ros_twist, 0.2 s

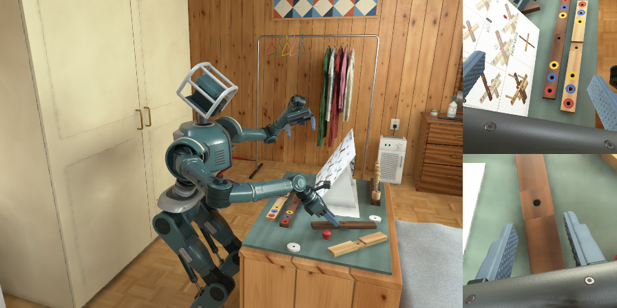R 637 -173 886, 68 25 -69, 35 -94 1, 50. L 436 217 1118, 25 -80 -54, -93 -4 -36, 110. Base. Camera 701 -1434 1544, -33 89 -31, 94 35 -1

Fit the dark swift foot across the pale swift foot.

right_twist: {linear: {x: 0.004, y: 0.003, z: -0.044}, angular: {x: 0.00, y: 0.00, z: 0.00}}
right_gripper: {position: 0.050}
left_twist: {linear: {x: 0.000, y: 0.000, z: 0.000}, angular: {x: 0.00, y: 0.00, z: 0.00}}
left_gripper: {position: 0.110}
cmd_vel: {linear: {x: 0.000, y: 0.000}, angular: {z: 0.00}}
